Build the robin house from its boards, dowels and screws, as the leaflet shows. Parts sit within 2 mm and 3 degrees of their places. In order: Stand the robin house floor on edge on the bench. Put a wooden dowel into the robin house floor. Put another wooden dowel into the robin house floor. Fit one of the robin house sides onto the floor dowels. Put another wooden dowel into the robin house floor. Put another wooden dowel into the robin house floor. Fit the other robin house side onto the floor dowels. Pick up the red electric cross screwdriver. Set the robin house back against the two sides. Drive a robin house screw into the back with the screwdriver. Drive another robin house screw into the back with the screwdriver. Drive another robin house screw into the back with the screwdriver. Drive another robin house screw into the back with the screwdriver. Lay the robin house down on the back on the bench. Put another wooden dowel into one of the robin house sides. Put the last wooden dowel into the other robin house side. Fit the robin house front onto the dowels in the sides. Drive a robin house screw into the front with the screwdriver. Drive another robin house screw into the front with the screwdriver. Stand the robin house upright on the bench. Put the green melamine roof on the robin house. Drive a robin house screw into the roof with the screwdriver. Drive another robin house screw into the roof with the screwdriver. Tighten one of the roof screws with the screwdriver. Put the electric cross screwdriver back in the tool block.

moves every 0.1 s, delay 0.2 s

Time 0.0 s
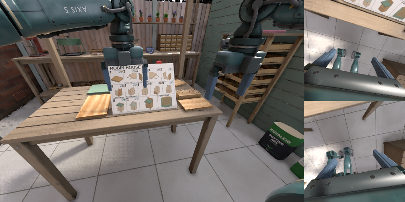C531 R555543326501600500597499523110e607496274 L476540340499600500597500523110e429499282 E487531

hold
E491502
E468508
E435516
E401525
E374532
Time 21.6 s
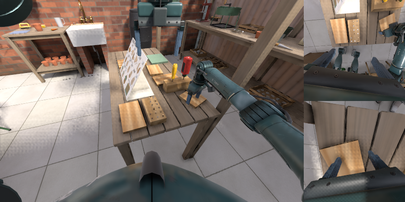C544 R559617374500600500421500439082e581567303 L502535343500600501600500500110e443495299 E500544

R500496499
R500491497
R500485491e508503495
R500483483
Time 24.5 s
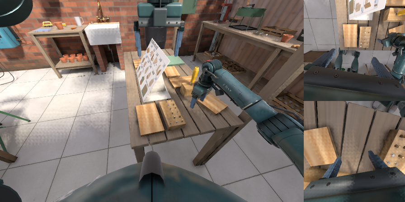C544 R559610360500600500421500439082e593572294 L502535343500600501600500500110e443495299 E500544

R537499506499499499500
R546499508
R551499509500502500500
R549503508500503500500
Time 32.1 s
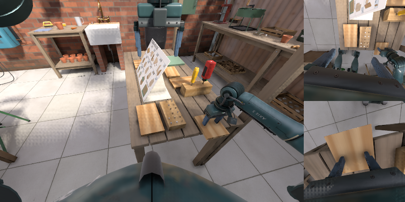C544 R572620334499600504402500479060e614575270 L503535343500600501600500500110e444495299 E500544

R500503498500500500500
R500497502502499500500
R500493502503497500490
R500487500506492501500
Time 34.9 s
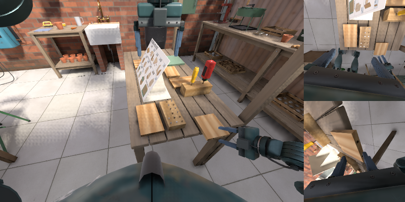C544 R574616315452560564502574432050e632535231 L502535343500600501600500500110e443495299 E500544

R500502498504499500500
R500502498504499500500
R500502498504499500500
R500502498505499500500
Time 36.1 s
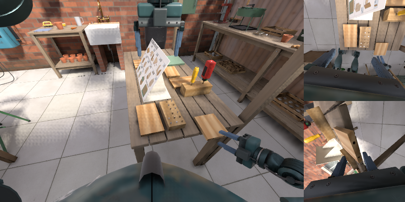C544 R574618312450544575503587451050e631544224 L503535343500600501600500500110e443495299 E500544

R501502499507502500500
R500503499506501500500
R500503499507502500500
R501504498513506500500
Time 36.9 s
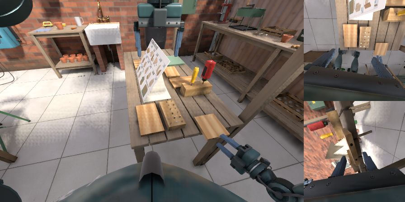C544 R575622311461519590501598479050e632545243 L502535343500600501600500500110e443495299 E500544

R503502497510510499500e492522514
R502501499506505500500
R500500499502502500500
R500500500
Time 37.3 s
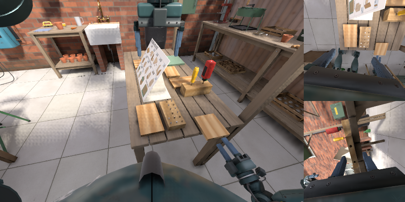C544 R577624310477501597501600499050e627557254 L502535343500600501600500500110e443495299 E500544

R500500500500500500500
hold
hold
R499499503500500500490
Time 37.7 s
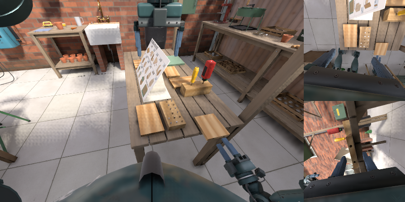C544 R577624310478500597500600500050e627558255 L502535343500600501600500500110e443495299 E500544

R499499507e501500496
R498499513e501501496
R497498517500500500490e500502498
R495497521e500502499
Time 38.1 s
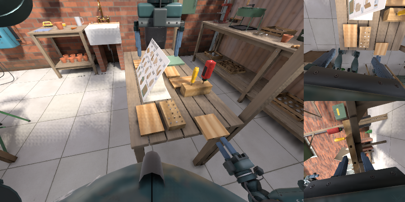C544 R577624312478500597500600500040e627559255 L503535343500600501600500500110e443495299 E500544

R496498521e499503500
R497499518e499502502
R497499513
R498499509
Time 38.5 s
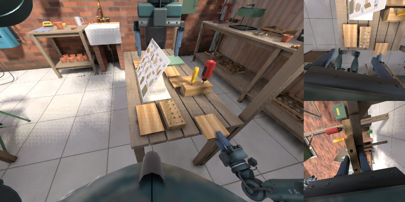C544 R575623320477500597500600500030e627560254 L502535343500600501600500500110e443495299 E500544

R499500505
hold
hold
R500500500499501501470
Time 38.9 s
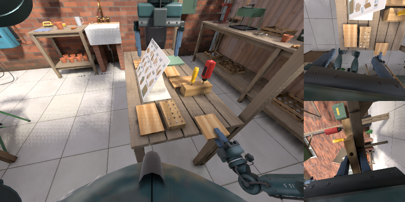C544 R574622324477500597500600500030e626560256 L502535343500600501600500500110e443495299 E500544

hold
R500500500500500500500
hold
hold
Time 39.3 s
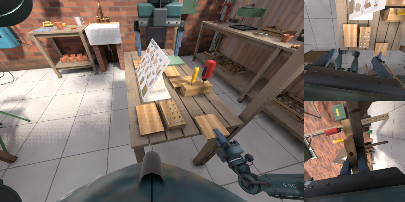C544 R574622324478500598499600500018e626560256 L502535343500600501600500500110e443495299 E500544

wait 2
R501501499e502503490
Re503505483
Re502506483
Re501505486
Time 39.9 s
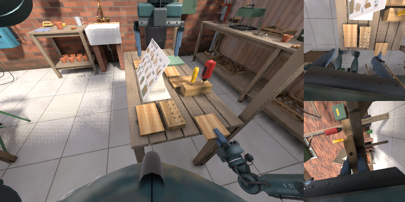C544 R574622324478500598499600500018e627561254 L502535343500600501600500500110e443495299 E500544

Re501504487
Re501505486
Re501505486
Re500505486
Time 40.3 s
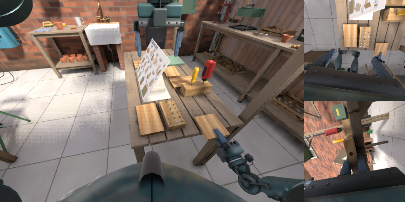C544 R574622324478500598499600500018e627563248 L503535343500600501600500500110e443495299 E500544

Re500504487
Re499506486
Re499506486
Re498507485
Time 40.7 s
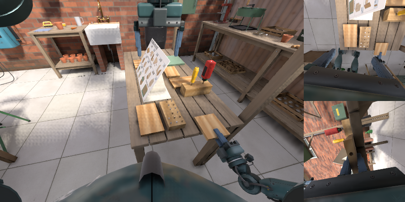C544 R574622324478500598499600500018e627565243 L503535343500600501600500500110e443495299 E500544

Re498506485
Re497507485
R500502499e497508483
Re496509482
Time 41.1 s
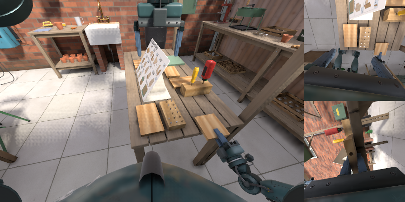C544 R574622324478500598499600500018e626568236 L502535343500600501600500500110e443495299 E500544

R500502499499500499500e494510481
Re493510479
Re491512478
Re489514477
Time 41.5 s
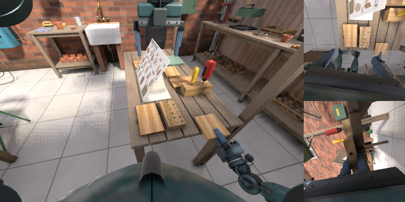C544 R574622324478499598499600500018e625572229 L502535343500600501600500500110e443495299 E500544

R500502499e487515476
Re485515476
R500503499e483516477
Re481516477
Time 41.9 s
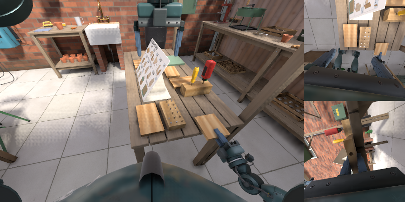C544 R574622324478499598499600500018e620577220 L502535343500600501600500500110e443495299 E500544

R500503499499500499500e480516478
Re480515481
Re480514483
R500500499
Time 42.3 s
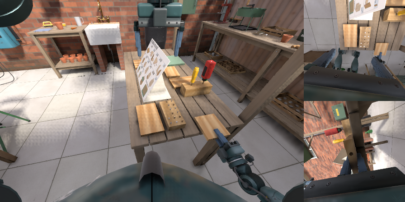C544 R574622324478499597499600501018e613584211 L503535343500600501600500500110e443495299 E500544

R500496499
R499488500e496500491
R498479500e496498490
R498474503497498507500
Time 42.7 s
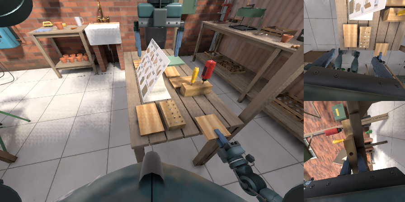C544 R575621324478500598500600500018e608587206 L502535343500600501600500500110e443495299 E500544

R498475506492496517500
R497478508488495523500
R495482507486495525500
R495483508485495526500
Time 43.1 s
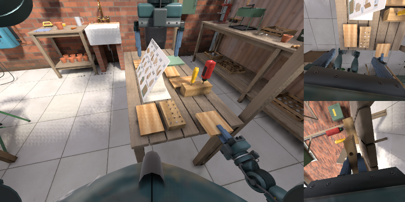C544 R574612325475504597490599493018e610584204 L503535343500600501600500500110e443495299 E500544

R496484508483495527500
R496485509481496526500
R496485509480497524500
R496484509480499523500e501503507
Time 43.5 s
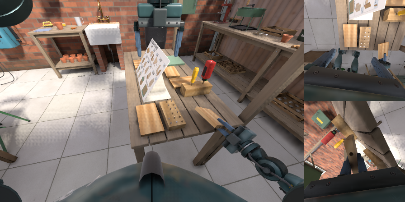C544 R572605327464515592456584469018e619574211 L502535343500600501600500500110e443495299 E500544

R496485509479501522500
R496486511478503521500e497513512
R496488513476503520500
R496489514475505519500
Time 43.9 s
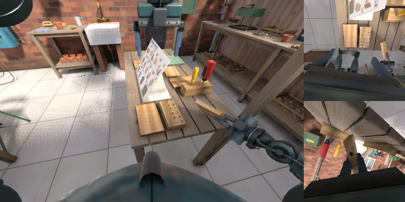C544 R571599331454529584434552446018e622572215 L502535343500600501600500500110e443495299 E500544

R496490514474507517500
R496490514474510515500
R497490514475512513500
R497490514475514512500e503492535
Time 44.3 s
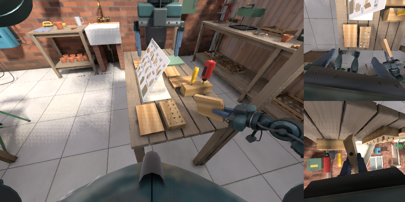C544 R569595337449546573422510439018e625569227 L502535343500600501600500500110e443495299 E500544

R498490514475516511500e497503536
R498490514475518510500
R498490514476520509500
R498490513478522507500
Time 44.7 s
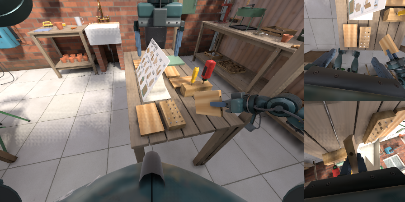C544 R568592342453564561412476458018e627566242 L502535343499600501600501500110e443495299 E500544

R498491512479522505500
R498491512479524504500
R498491512480526504500
R499493511482526502500
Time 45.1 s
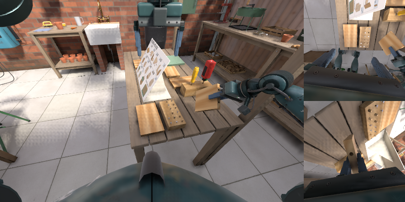C544 R567588348464579550409460497018e622570258 L502535343500600501600500500110e443495299 E500544

R500495510483526501500
R500497509483527501500
R499500509484527500500
R498502509484527499500e484485528
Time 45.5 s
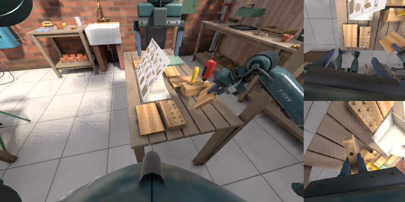C544 R567585353478590537417463542018e613570275 L502535343499600501600501500110e443495299 E500544

R499504508484528498500e488476526
R500505507484528498500e491472523
R499506507485528498500e490474521
R499508506488524498500e490479517
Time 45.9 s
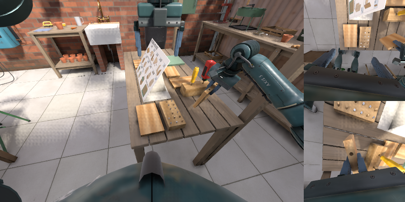C544 R567586356491597521441478578018e607565286 L503535343500600501600500500110e443495299 E500544

R499511505491520498500e490486513
R500517503494513498500e494493507
R500521502496507499500e497499503
R500519500498503500500
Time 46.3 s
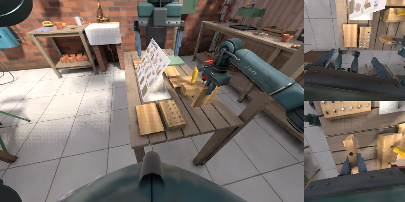C544 R566590359499600504472496596018e602556294 L503535343500600501600500500110e443495299 E500544

R500513500
R500507500
R500502500
hold
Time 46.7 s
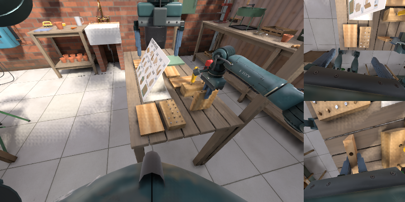C544 R566597359500600500479500598018e601556294 L502535343500600501600500500110e443495299 E500544

hold
hold
R500502500
R500506500
R501508500
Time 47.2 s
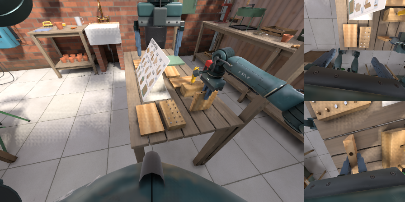C544 R566598360500600500479500598018e602557294 L502535343500600501600500500110e443495299 E500544

R500508500
R500506500
hold
R500505500
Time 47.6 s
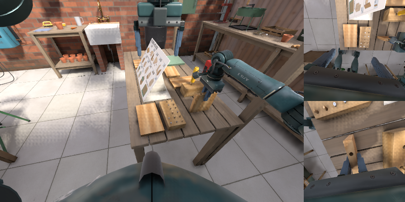C544 R566601360500600500479500598018e602558294 L502535343500600501600500500110e443495299 E500544

hold
hold
R500503500
R500501500500500500523
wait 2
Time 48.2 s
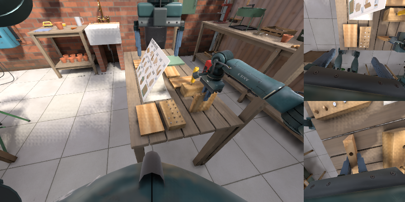C544 R567601360500600500479500598018e602558294 L502535343500600501600500500110e443495299 E500544

hold
hold
hold
R500499500
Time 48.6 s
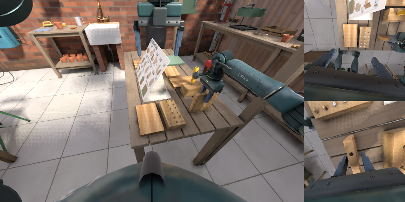C544 R567601360500600500479500598041e602558294 L502535343500600501600500500110e443495299 E500544

R500496500
R500491500
R500483500
R500478500
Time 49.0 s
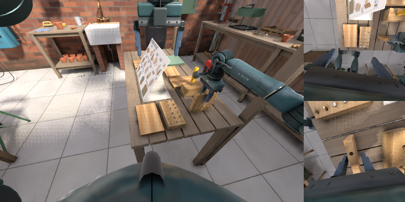C544 R566600360500600500479500598041e602557294 L502535343500600501600500500110e443495299 E500544

R500478500
R497480498500498500483
R482477491505488499500e505487499
R465476483510478497500e507487497
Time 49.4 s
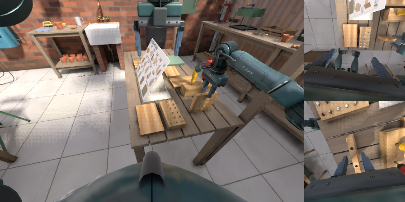C544 R567591360500600500479500598041e602554295 L502535343500600501600500500110e443495299 E500544

R458489477508476497500e503493499
R459506477503478498500e497503502
R462519478500481499500e492511504
R463525478498483500500
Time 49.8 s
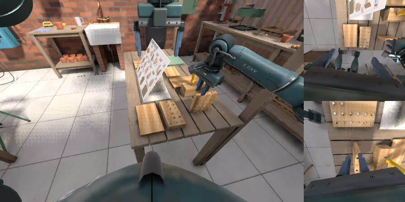C544 R553585352502599511452491587024e604550295 L503535343500600501600500500110e443495299 E500544

R467531479495486500500
R474535483494490500500
R480535487494493500500
R487530491495496500500
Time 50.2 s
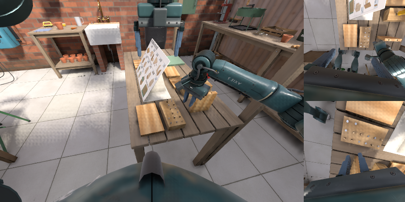C544 R538597343500600507433495574024e599556296 L503535343500600501600500500110e443495299 E500544

R493521494496498500500
R497513497
R499506499
hold
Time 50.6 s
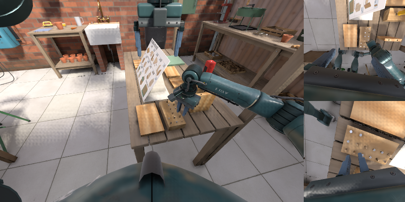C544 R533608339500600500429500570024e595561297 L502535343500600501600500500110e443495299 E500544

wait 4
R500501501
R500503500500500500497
R499507500
R499509499
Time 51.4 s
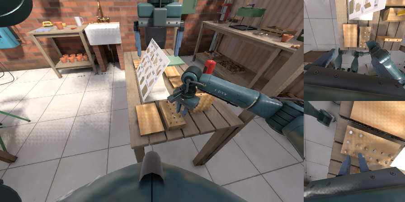C544 R533609339500600500429500570024e595562297 L502535343500600501600500500110e443495299 E500544

R500509499
R500508499
R500506500
R500504500
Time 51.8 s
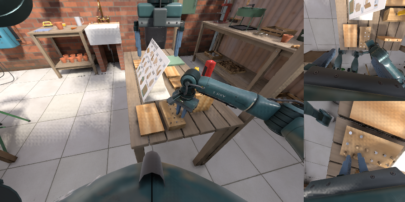C544 R533612339500600500429500570021e595563297 L502535343500600501600500500110e443495299 E500544

R500502500
R500501500
R500500500500500500480
hold
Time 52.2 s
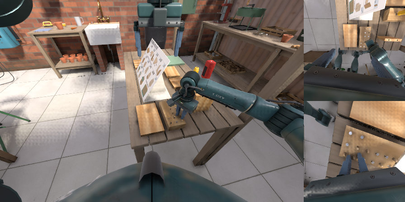C544 R533614339500600500429500570021e595564296 L502535343500600501600500500110e443495299 E500544

hold
hold
hold
hold
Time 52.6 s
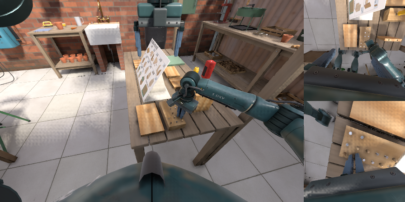C544 R533614339500600500429500570007e595564296 L502535343500600501600500500110e443495299 E500544

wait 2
R500496501
R500491500
R500484500
R501477501501499501500
R507464506503496500500
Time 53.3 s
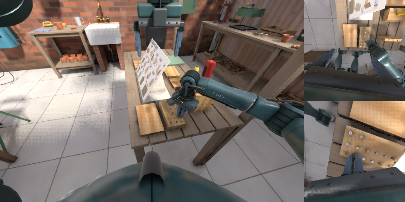C544 R533612339500600500429500570006e595564297 L502535343500600501600500500110e443495299 E500544

R513453511505494500500
R520450515505494499500
R524454518505495499500
R529460521e511470498
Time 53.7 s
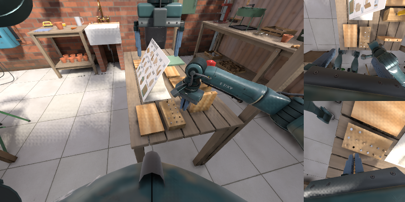C544 R536598341500600504426497567006e597557297 L502535343500600501600500500110e443495299 E500544

R532467523501501500500e510472497
R533476523499504500500e506480498
R530488520497505501500
R525501517495505501500
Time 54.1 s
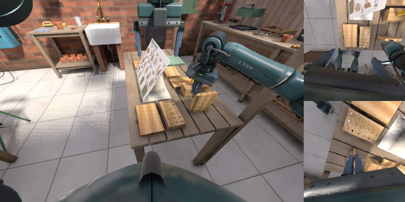C544 R547581350501600509423495564006e601546297 L503535343500600501600500500110e443495299 E500544

R518510512494504501500
R511512507
R505509503499501500500
hold
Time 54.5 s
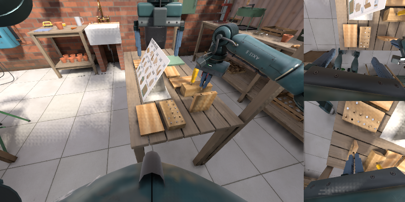C544 R558579357499600502428498569006e601544297 L502535343500600501600500500110e443495299 E500544

R500502500
hold
hold
hold
R500502500
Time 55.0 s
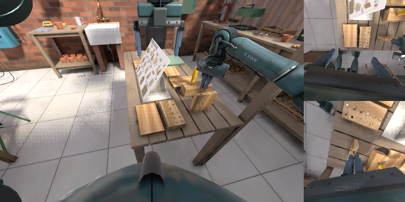C544 R559582358499600501429499570006e601544297 L502535343500600501600500500110e443495299 E500544

R501504500
R501507500
R501508500
R501507500
R501504500
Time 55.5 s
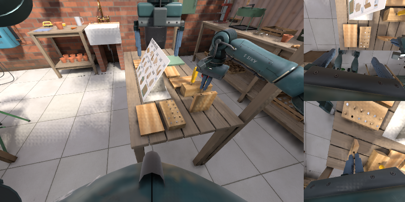C544 R559583358499600501429499570006e601545297 L502535343500600501600500500110e443495299 E500544

hold
hold
hold
R500502499
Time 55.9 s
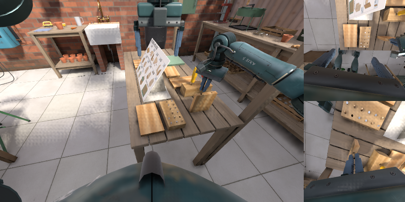C544 R560585358499600501429499570006e601546297 L502535343500600501600500500110e443495299 E500544

R501506499
R501509499
R500510500
R500511500
R501510500499500500500
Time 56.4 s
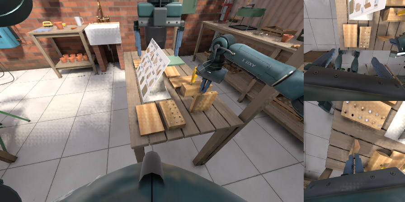C544 R560587358499600501429499570006e602547296 L502535343500600501600500500110e443495299 E500544

R501509500
R501509500
hold
hold
hold
